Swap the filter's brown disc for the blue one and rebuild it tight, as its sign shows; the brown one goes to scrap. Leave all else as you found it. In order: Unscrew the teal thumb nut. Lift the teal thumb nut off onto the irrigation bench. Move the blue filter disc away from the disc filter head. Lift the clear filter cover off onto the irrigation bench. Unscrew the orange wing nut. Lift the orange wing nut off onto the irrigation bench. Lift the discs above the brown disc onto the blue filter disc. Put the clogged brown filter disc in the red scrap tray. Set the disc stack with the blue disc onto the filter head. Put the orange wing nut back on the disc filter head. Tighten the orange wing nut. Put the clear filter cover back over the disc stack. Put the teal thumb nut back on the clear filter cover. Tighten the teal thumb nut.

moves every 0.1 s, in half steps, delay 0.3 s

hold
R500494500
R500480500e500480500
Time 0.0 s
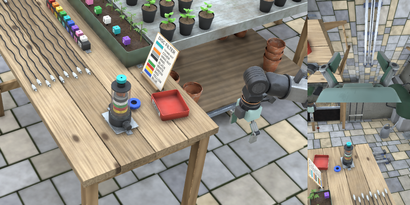C541 R596805567500600500552500414096e620755570

R500462500e500462500
R500448500e500448500
R500450500e500448500
R500462500
hold
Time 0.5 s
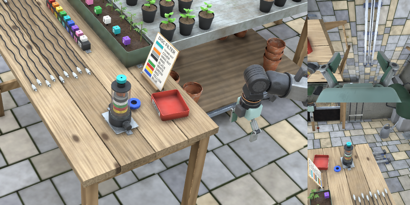C541 R596804567500600500552500414096e620752570

R500492500
hold
hold
hold
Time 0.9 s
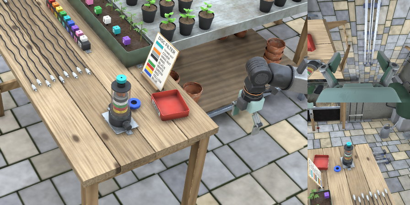C541 R596796567500600500552500414096e620745570

hold
B505500500
B514500500
B527500500
B539500500
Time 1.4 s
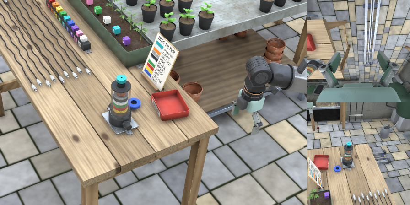C541 R596795567500600500552500414096e620745570

B550500500
B558500500
B564500500
B568501500
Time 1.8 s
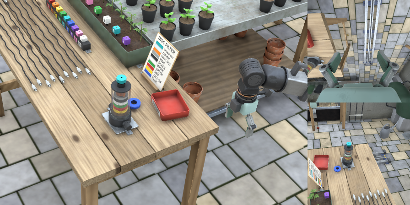C541 R588795563500600500552500414096e612745565

B569501500
B568500500
B564500500
B558500500
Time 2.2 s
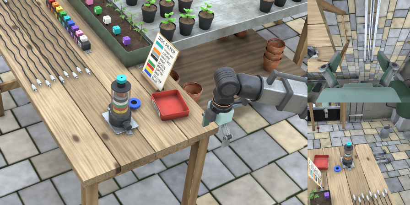C541 R566795549500600500552500414096e590745552

B549500501
B539500501
B528500500
B516500500
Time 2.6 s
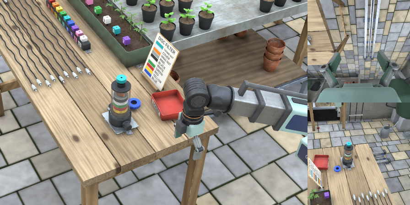C541 R543795535500600500552500414096e567745538

hold
hold
hold
hold
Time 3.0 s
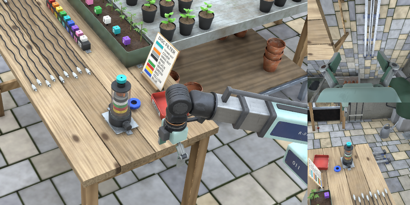C541 R532795528500600500552500414096e556745531

hold
hold
R488496525500526500500
R476492551500556500500
R459488584500592500500
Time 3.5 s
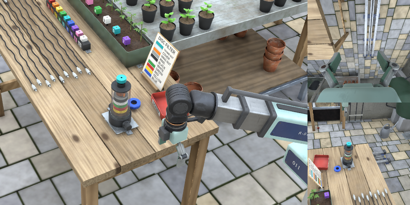C541 R532795529500600500552500414096e556745531

R451484604500614500495
R448482613500628500500
R445482617500634500490
R448482613500636500500
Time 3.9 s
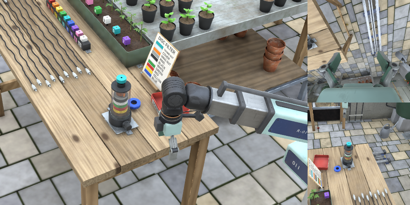C541 R528794537500600500521500402096e553744537

R446482612500636500494
R448482611500636500500
R446482612502636499495
R448480613502636499500
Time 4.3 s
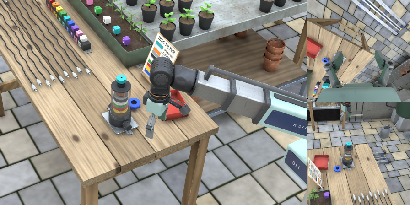C541 R519791556500600499448500415083e544741553

R446480614502636499494
R447480616501636502500
R444478618501636502493
R442478624500636500500
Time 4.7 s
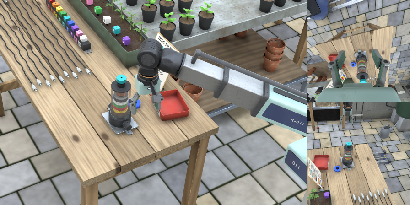C541 R511788572500600499406500466075e535738569

R440476630500636500500
R437478637502632499500
R435478638502626499500
R441484625502606499500
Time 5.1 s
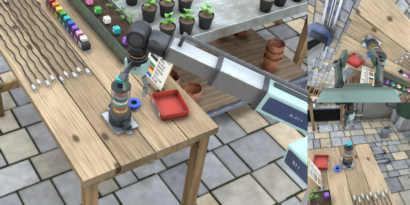C541 R501784594500600499414500551061e525734586

R449490605500582500500
R467502570501552502500
R482512538501528502500
R494518516501512502500
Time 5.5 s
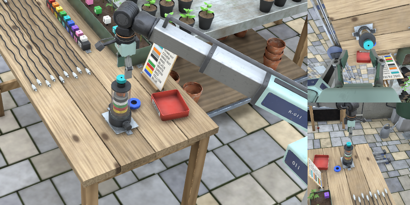C541 R490781616501600500466501594061e514731606

R497516507500506500500
hold
hold
hold
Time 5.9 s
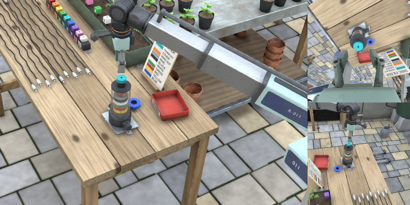C541 R487783623500600500483500599061e510731614

hold
R505522497502500499496
R508544495502500499493
R511566495
R509570496500502500500
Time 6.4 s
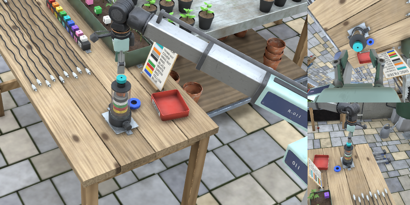C541 R487783624500600499484501599061e509732615

R506562498
R504548499
R500528500
R500514500
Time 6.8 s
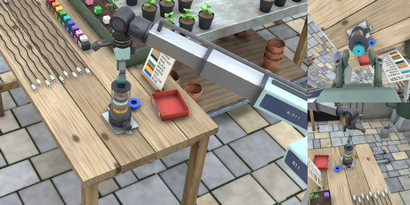C541 R489794623501600500484500599054e511740613

hold
R500500500500500500460
R500500500500500500460
R500500500500500500460
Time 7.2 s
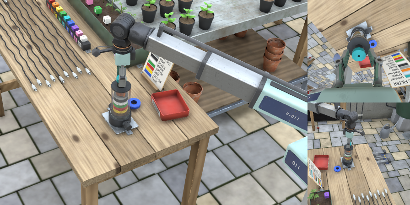C541 R489798623501600500485500599054e511746613

R500500500500500500465
hold
hold
hold
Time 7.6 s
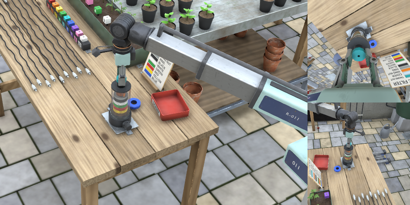C541 R489798623501600500485500599034e511746613

hold
R500500500500480500500
R500500500501456502500
R500500500500418500500
R500500500500386500500
R500500500500366500500
R500498500500358500500
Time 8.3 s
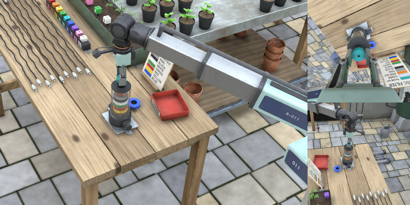C541 R489798623500600500477500597034e511746613

R500498500500356500500
R501498502500354500500
R499498503500354500500
R499498503500354500500
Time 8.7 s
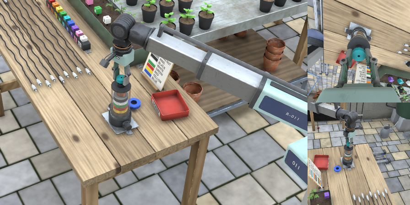C541 R489798623500600500415500552034e512746613

R498498501500354500500
R498498501500354500500
R498498501500354500500
R497498502500354500500
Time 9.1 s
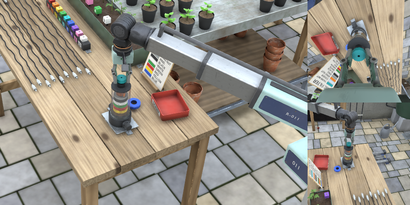C541 R489798623500600500404500472034e512746613

R497498502500354500500
R497498502500354500500
R496496501500354500500
R497496499500352500500
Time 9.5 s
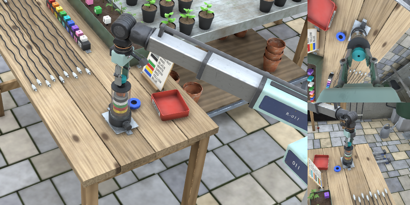C541 R489798623500600500447500415034e512746613

R497496499500352500500
R497496499500354500500
R497496499500354500500
R496496498500354500500
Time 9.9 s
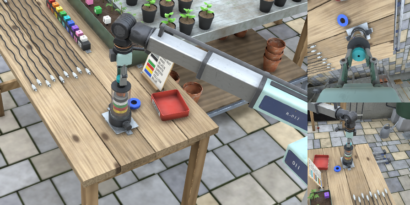C541 R489798623500600500537500407034e512746613

R498496497500354500500
R498496497500354500500
R498496497500354500500
R499496496500354500500
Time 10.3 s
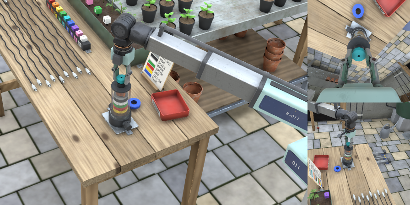C541 R489798623500600500589500455034e512746614

R501496497500354500500
R501494497500360500500
R501494497500398500500
hold
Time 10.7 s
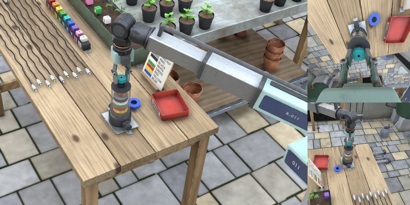C541 R489798623500600500590500545034e512746614

hold
hold
hold
hold
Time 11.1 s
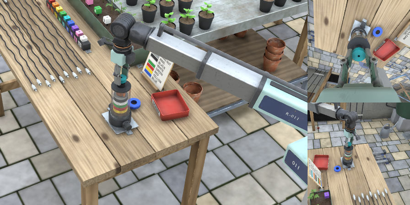C541 R489798623500600500554500584034e512745614

R501496497500500500512
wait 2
R502496499
R501500502500526500503
R501500502500574500500
